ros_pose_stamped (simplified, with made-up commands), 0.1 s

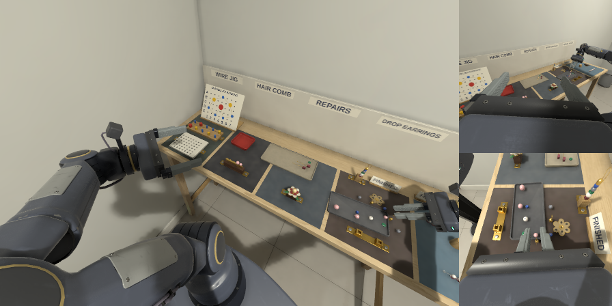R 627 -157 62, -24 66 -71, 94 34 0, 19. L 185 367 320, 95 -30 -11, -31 -94 -12, 110. Base. Camera 28 57 645, 48 49 -73, 71 -70 0
right_pose: {position: {x: 0.6267, y: -0.1569, z: 0.0620}, orientation: {x: -0.529, y: -0.758, z: -0.218, w: 0.312}}
right_gripper: {position: 0.0194}
left_pose: {position: {x: 0.1845, y: 0.3666, z: 0.3201}, orientation: {x: 0.727, y: -0.158, z: 0.665, w: 0.063}}
left_gripper: {position: 0.1100}
base: {forward: 0.0000, left: 0.0000, turn_left: 0.000}

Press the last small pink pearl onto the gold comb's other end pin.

right_pose: {position: {x: 0.6258, y: -0.1556, z: 0.0575}, orientation: {x: -0.529, y: -0.758, z: -0.219, w: 0.312}}
left_pose: {position: {x: 0.1847, y: 0.3666, z: 0.3201}, orientation: {x: 0.727, y: -0.158, z: 0.665, w: 0.063}}
base: {forward: -0.0002, left: 0.0000, turn_left: 0.000}
